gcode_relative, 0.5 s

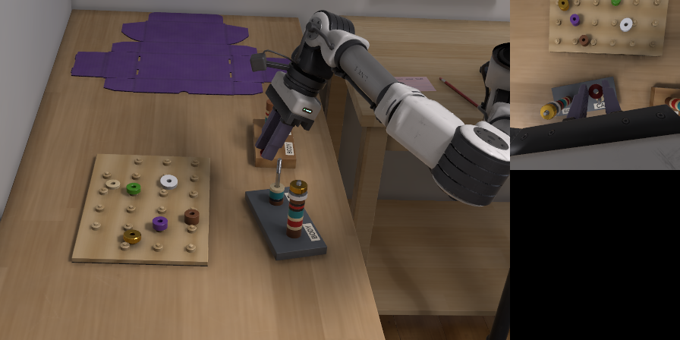R 663 82 135, 38 17 -91, 42 -91 0, 25. Base. Camera 570 1344 866, 7 -85 -52, -99 -12 6

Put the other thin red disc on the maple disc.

G91 G1 X-20.6 Y-9.5 Z-6.6 A0.0 B0.0 C0.0 S18.9
